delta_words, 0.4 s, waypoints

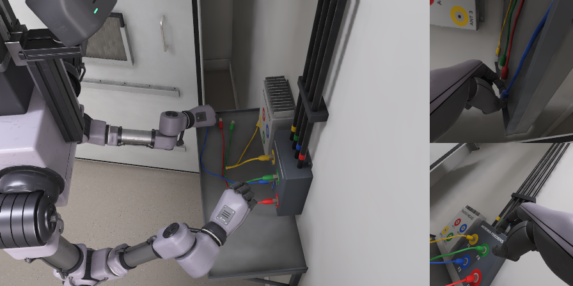R 65 937 564, 53 55 65, 30 -83 47, 13, tips 15 27 125, 22 67 126, 5 43 74, -11 40 66, -27 38 59. L -36 1195 1060, 14 67 73, -99 17 3, 0, tips 12 -37 124, 22 -60 126, 5 -44 67, -11 -40 59, -27 -37 55. Base. Camera 1211, -1 79 62, 100 1 0

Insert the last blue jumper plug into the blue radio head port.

R right 0 open 1t500500500i500499500m500500499r500500500l500500500 L right 33 up 64 near 43 tipnear 3 cw 15 tipright 2t506490497i499513496m500500497r500499497l500499498 B500500500
